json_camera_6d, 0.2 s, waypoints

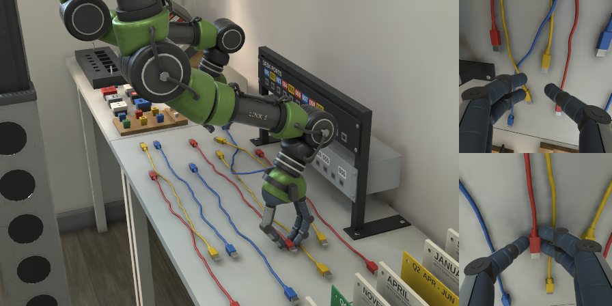R 118 172 1267, 10 93 36, 91 -23 33, 12, tips 0 -16 145, 12 12 147, -12 13 147. L -30 -74 1632, 19 85 49, -92 33 -21, 22, tips 0 20 145, 12 -19 147, -12 -19 147. Base. Camera 1527, -3 -90 -43
{"right": {"position": [0.118, 0.172, 1.267], "rotation": [-0.394, -0.294, 0.871, 0.913, -0.233, 0.335], "gripper": 0.012, "thumb": [0.000, -0.016, 0.145], "index": [0.012, 0.012, 0.147], "middle": [-0.012, 0.013, 0.147]}, "left": {"position": [-0.030, -0.074, 1.632], "rotation": [0.339, 0.415, -0.844, -0.921, 0.328, -0.209], "gripper": 0.022, "thumb": [0.000, 0.020, 0.145], "index": [0.012, -0.019, 0.147], "middle": [-0.012, -0.019, 0.147]}, "base": [0.000, 0.000, 0.000]}

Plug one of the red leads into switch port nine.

{"right": {"position": [0.117, 0.173, 1.267], "rotation": [-0.394, -0.294, 0.871, 0.913, -0.231, 0.335], "gripper": 0.000, "thumb": [0.000, -0.006, 0.142], "index": [0.012, 0.007, 0.145], "middle": [-0.012, 0.004, 0.145]}, "left": {"position": [-0.029, -0.074, 1.631], "rotation": [0.339, 0.415, -0.844, -0.921, 0.328, -0.209], "gripper": 0.022, "thumb": [0.000, 0.020, 0.145], "index": [0.012, -0.019, 0.146], "middle": [-0.012, -0.019, 0.146]}, "base": [0.000, 0.000, 0.000]}
